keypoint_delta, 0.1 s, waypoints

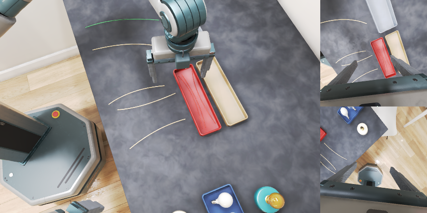R -179 507 -100, 0 100 0, -50 0 -86, 128. L 31 623 302, 1 100 0, 100 -1 10, 128. Camera 743, -4 95 32, 100 4 0

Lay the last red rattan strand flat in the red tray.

R500500500501500500501500500 L466458521497502476496499524
